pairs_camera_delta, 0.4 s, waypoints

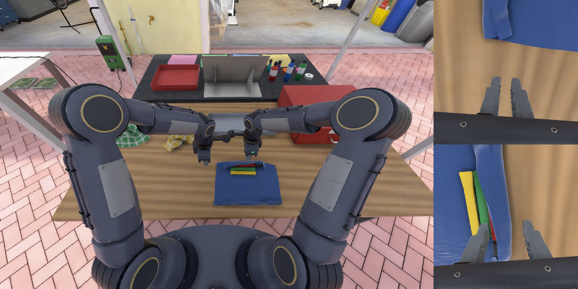R 142 52 751, 0 62 79, 0 -79 62, 44. L -48 73 714, 0 62 78, 0 78 -62, 14. Base. Head 0 52. Camera 693, 0 -62 -78

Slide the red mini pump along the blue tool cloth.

R: position x=-1 y=+3 z=+1 | L: position x=+1 y=+0 z=+0 | base forward=+0 left=+0 turn_left=+0.0
